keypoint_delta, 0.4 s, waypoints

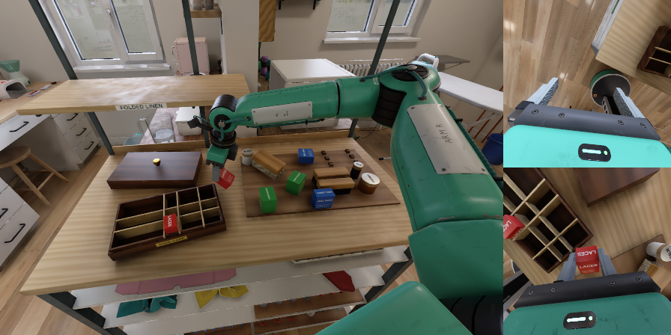R -102 421 494, -19 98 10, 21 -6 98, 42. L -580 273 168, 0 100 0, 92 0 38, 110. Base. Head -23 39. Camera 540, 0 63 77, 100 0 0

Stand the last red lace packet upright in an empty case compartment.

R516512451427468562461475530 L500500500500500500500500500 B500500500
